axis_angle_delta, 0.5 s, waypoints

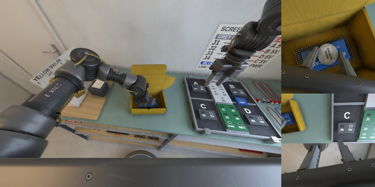R 442 -353 318, -2 2 -100, 8 -100 -3, 50. L 519 -60 61, 46 -27 -85, -48 -88 2, 50. Base. Head 0 52. Camera 124 0 648, 62 0 -79, 0 -100 0

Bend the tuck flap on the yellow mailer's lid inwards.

right position: 4.5 3.5 -5.5; rotation: 0.38 0.42 -0.82 38.7; gripper: 4.7
left position: -2.1 1.0 8.5; rotation: -0.31 0.55 0.77 15.7; gripper: 6.0
base: 0.0 0.0 0.0
